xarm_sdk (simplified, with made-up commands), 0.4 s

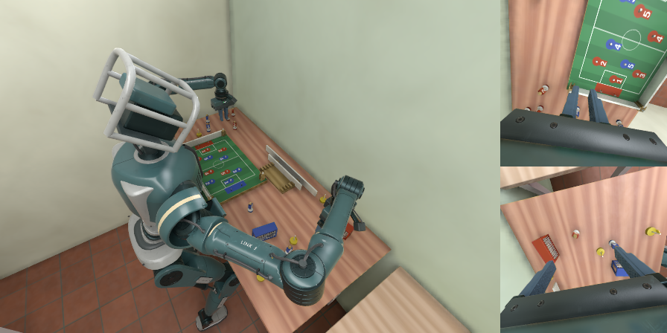R 461 -389 208, 0 0 -100, -100 -3 0, 110. L 459 395 204, 0 -1 -100, -100 -6 0, 19. Base. Camera -3 -582 925, 38 58 -72, 84 -54 1
right.set_servo_cartesian([461.5, -388.6, 208.5, -179.9, 0.2, -88.5])
right.set_gripper_position(850)
left.set_servo_cartesian([458.7, 394.7, 204.1, -179.8, -0.7, -86.7])
left.set_gripper_position(146)
base.move(0.0, 0.0, 0.0)

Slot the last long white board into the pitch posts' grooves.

right.set_servo_cartesian([461.3, -388.7, 208.6, -179.9, 0.2, -88.5])
left.set_servo_cartesian([458.6, 394.5, 204.2, -179.8, -0.7, -86.7])
left.set_gripper_position(149)
base.move(4.3, 66.0, 0.1)
